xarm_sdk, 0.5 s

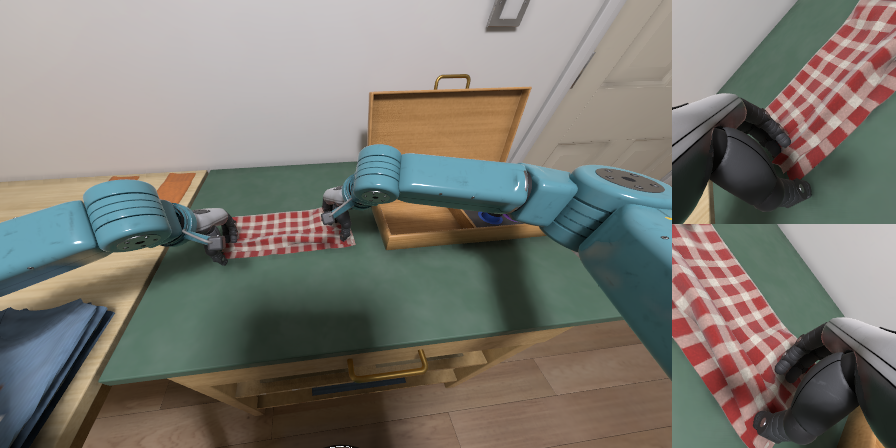R 594 -58 17, -1 0 -100, 95 33 -1, 45, tips 16 15 123, 21 74 124, 4 76 124. L 554 186 18, 0 0 -100, -100 9 0, 42, tips 15 -22 125, 21 -79 123, 4 -79 124. Base. Head -7 45. Camera 227 -10 395, 71 -9 -70, -12 -99 0
right.set_servo_cartesian([594.2, -57.7, 16.7, -179.4, -0.1, 109.1])
right.set_gripper_position(399)
right.move_thumb(15.7, 14.8, 123.1)
right.move_index(21.3, 74.1, 124.3)
right.move_middle(4.0, 75.6, 124.5)
left.set_servo_cartesian([554.1, 185.8, 17.9, 180.0, 0.2, -95.1])
left.set_gripper_position(372)
left.move_thumb(15.4, -22.0, 124.8)
left.move_index(20.6, -79.0, 123.4)
left.move_middle(4.3, -79.2, 124.0)
base.move(0.0, 0.0, 0.0)
head.move(-7.0, 44.7)

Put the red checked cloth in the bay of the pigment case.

right.set_servo_cartesian([595.7, -50.9, 70.9, -179.5, -0.1, 114.5])
right.set_gripper_position(437)
right.move_thumb(15.4, 12.9, 124.3)
right.move_index(21.3, 81.1, 125.2)
right.move_middle(4.0, 82.2, 125.1)
left.set_servo_cartesian([558.1, 204.4, 76.2, 180.1, 0.2, -96.4])
left.set_gripper_position(345)
left.move_thumb(15.5, -20.4, 124.9)
left.move_index(20.7, -73.7, 125.2)
left.move_middle(4.3, -74.4, 124.8)
base.move(0.0, -0.1, 0.0)
head.move(-6.8, 44.7)
